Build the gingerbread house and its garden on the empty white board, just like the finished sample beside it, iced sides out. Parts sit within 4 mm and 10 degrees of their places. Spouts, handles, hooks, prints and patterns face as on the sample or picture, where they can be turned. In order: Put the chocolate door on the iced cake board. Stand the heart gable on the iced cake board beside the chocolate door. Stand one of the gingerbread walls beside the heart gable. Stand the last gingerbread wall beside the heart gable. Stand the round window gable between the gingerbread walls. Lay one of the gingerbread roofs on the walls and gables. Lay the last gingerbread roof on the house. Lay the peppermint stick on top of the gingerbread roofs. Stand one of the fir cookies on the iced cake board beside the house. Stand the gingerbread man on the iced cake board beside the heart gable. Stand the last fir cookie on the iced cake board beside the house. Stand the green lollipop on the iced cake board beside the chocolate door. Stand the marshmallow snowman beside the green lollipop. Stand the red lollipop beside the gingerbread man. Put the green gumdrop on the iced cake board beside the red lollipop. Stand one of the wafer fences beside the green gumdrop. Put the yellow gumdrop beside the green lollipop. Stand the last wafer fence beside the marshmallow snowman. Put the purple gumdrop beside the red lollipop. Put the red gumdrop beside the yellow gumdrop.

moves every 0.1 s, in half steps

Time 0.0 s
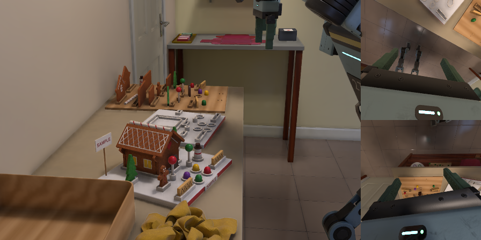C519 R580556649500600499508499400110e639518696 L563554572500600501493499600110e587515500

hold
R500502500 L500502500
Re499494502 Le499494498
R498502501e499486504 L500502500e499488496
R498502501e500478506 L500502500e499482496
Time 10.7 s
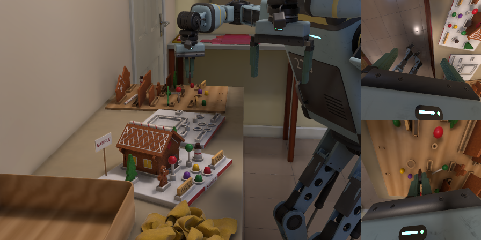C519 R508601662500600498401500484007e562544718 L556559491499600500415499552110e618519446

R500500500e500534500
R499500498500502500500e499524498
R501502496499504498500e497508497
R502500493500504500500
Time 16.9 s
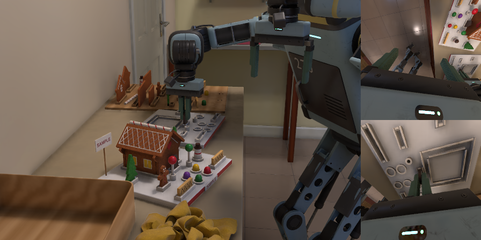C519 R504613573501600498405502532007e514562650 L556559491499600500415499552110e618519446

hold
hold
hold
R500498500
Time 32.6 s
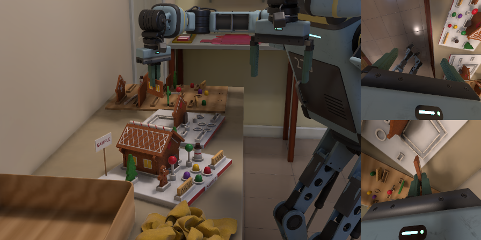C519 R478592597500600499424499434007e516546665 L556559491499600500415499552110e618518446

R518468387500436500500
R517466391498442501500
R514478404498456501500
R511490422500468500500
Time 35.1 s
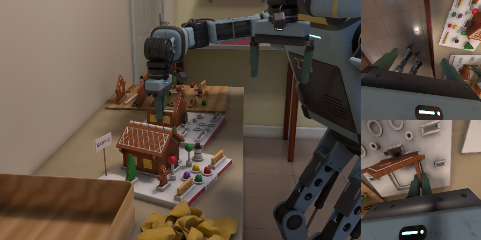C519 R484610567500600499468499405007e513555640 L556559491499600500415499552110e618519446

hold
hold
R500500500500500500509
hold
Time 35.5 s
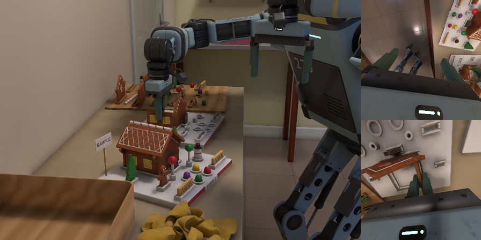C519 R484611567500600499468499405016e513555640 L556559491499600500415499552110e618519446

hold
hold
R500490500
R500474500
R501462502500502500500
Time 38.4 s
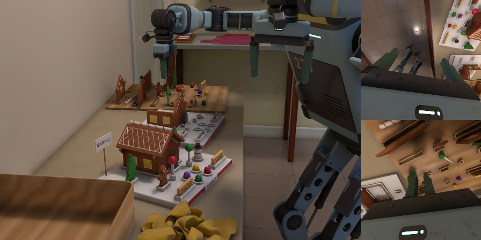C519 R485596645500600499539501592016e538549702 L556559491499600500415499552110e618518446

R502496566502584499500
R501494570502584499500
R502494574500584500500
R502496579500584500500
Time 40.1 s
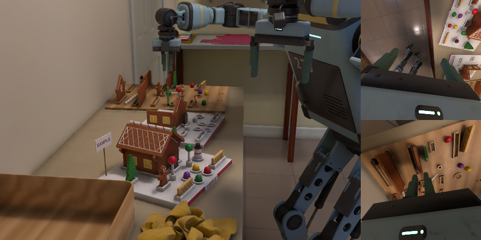C519 R485600682500600499599500485016e556547715 L556559491499600500415499552110e618518446

R499546498
R500546500
R500540500
R500530500
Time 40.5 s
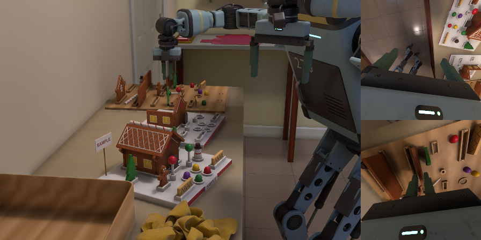C519 R485609682500600499599500486016e556548715 L556559491499600500415499552110e618518446

R500518500
R500508500
hold
hold
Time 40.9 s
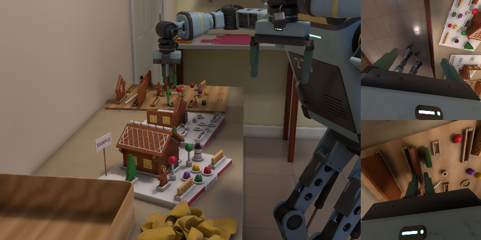C519 R485612682500600499599500486016e556549715 L556559491499600500415499552110e618518446

R500500500500500500492
hold
hold
hold
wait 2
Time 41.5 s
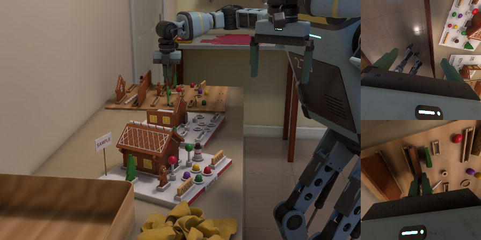C519 R485612682500600499599500486007e556549715 L556559491499600500415499552110e618518446

R500482500
R499464498502498499500
R499444496500488500500
R500434492500474500500
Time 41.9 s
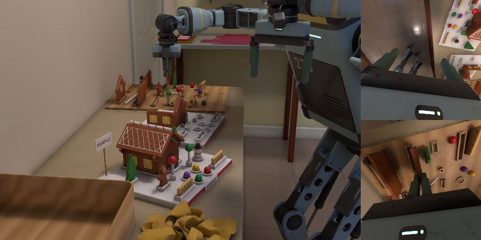C519 R485603682500600499600500492007e556548715 L556559491499600500415499552110e618518446

R501436473500454500500
R500452450500436500500
R498468436500424500500
R499478432500418500500
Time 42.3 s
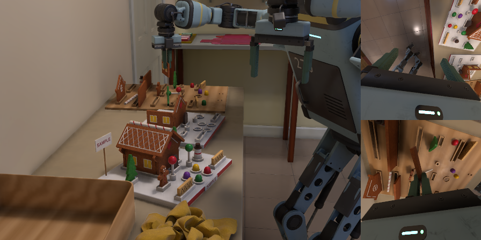C519 R485593671499600499592501540007e552548713 L556559491499600500415499552110e618518446

R499486432502416499500
R498490436500416500500
R500494440499414498500e471500479
R500494442499414498500
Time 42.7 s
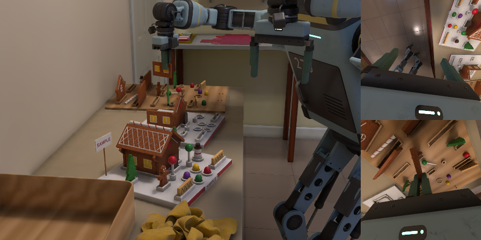C519 R485591658500600500550500586007e545549708 L556559491499600500415499552110e618518446

R501492444500414500500
R499494444500416500500
R499494446500416500500
R499494446500414500500
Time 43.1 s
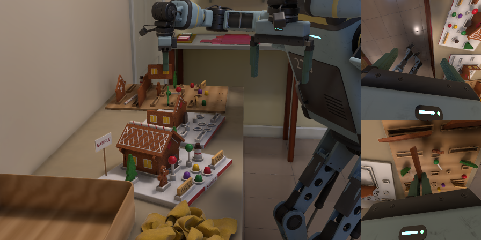C519 R485590646500600500490500599007e538550702 L556559491499600500415499552110e618519446

R500494448500414500500
R500494448500414500500
R500492448499414498500e472496468
R500492448499414498500e475494470
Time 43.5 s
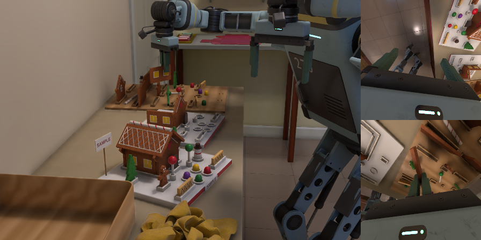C519 R485588635500600500432500573007e532550696 L556559491499600500415499552110e618518446

R500494448498416501500
R499496446500416500500
R499494446500414500500
R499492446500414500500
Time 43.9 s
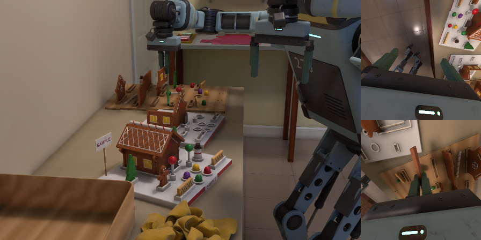C519 R485587623500600500402500519007e527550688 L556559491499600500415499552110e618518446

R501492444500414500500
R500492442500414500500
R500492440500414500500
R499492438499416498500e476478453
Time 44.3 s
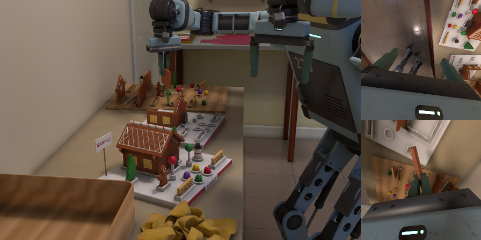C519 R485586610500600500410499457007e521550679 L556559491499600500415499552110e618518446

R499492432499416498500e478470452
R499492430500416500500e478478446
R499498430500424500500
R500506435500436500500
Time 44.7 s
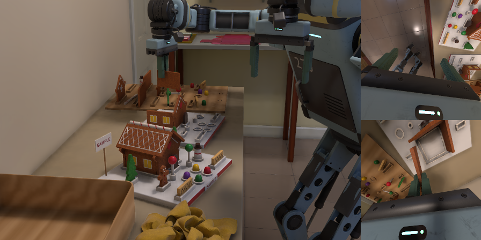C519 R485585595500600500449500414007e516545667 L556559491499600500415499552110e618518446

R500526456500452500500
R500546479498466501500
R500558494498482501500
R500562500
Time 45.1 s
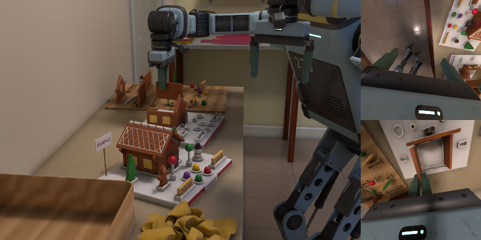C519 R486595591500600499468499405007e515549663 L556559491499600500415499552110e618518446

R500562500
R500558500
R500546500
R498532501
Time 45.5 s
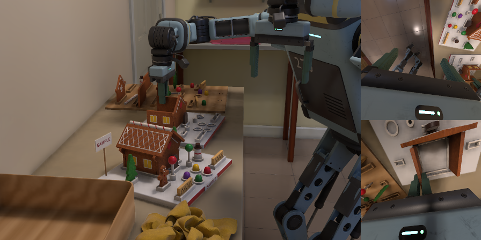C519 R486606591500600499468499405007e516555663 L556559491499600500415499552110e618518446

R500518500
hold
hold
hold
R504498501500498500500
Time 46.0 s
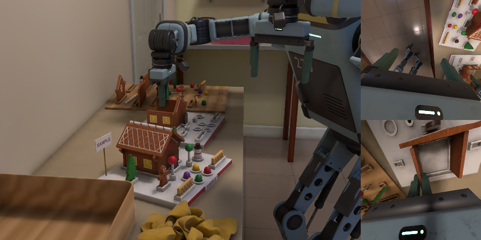C519 R486607591500600499468499405007e516556663 L556559491499600500415499552110e618518446

R506498500
R504504501
R502510499499500498500
R500512500
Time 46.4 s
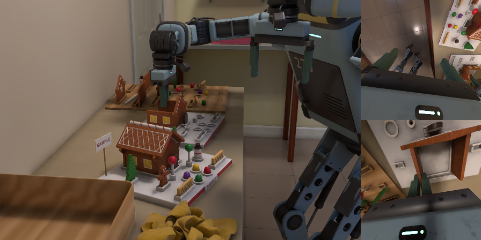C519 R487608591500600498469499405007e516557663 L556559491499600500415499552110e618518446

R500510500
R500510500
R500508500
hold
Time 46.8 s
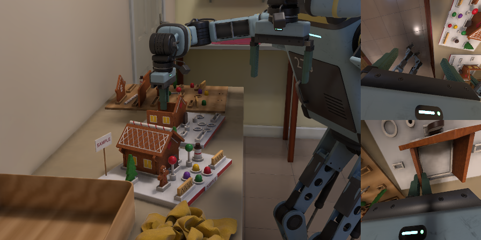C519 R487610591501600499469499405007e516557663 L556559491499600500415499552110e618518446

hold
hold
R500500500500500500509
hold
hold
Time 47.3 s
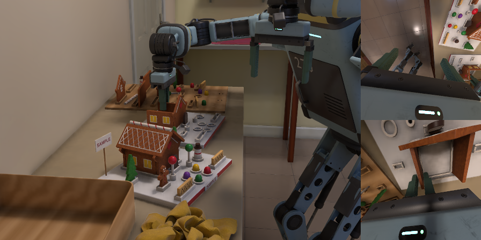C519 R486610591501600499469499405016e516558663 L556559491499600500415499552110e618518446

hold
R500490500
R500472500
R499458502500504500500
R495456505500508500500
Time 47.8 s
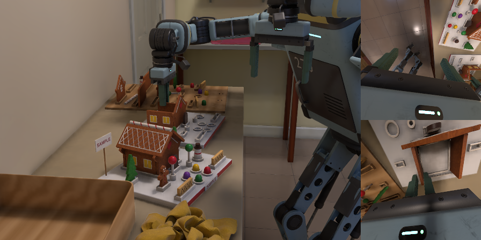C519 R486605591500600499468499405016e516555663 L556559491499600500415499552110e618518446

R488462516500524500500
R476472532502548499500
R468480542502568499504
R465484543500580500500
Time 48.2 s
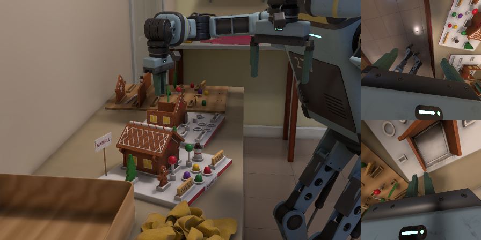C519 R482599597501600499440500420016e516553666 L556559491499600500415499552110e618518446

R466486543501586502500
R468488540501588502500e505488519
R469488538500588500500
R471488537500588500500
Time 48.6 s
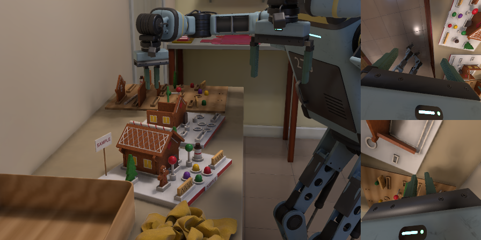C519 R474596606500600499404500473020e517551670 L556559491499600500415499552110e618518446

R474488534500588500500
R474490532501588502500
R474490532501588502500
R476490532500588500500
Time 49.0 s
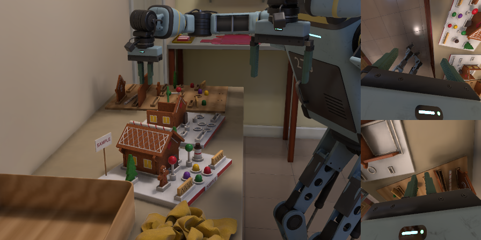C519 R469594613500600499407500537020e518550672 L556559491499600500415499552110e618518446

R476490532500590500500
R475490530500590500500
R475490530501588502500
R476490532501588502500
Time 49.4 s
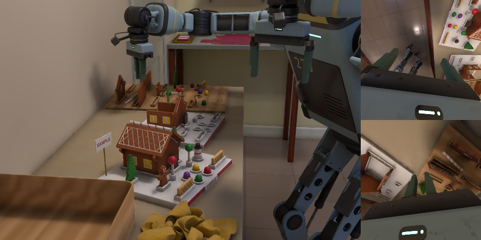C519 R463592619500600499449501586020e519550673 L556559491499600500415499552110e618518446

R476490532500588500500
R476490532500588500500
R474490532500588500500
R474490532500588500500
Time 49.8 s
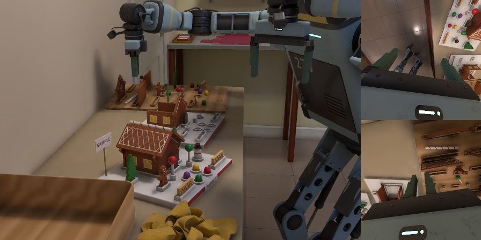C519 R458589626500600499513501599020e519549673 L556559491499600500415499552110e618518446

R474488532500588500500e497486497
R474488534502588499500
R473488537502590499500
R471488535501588502500
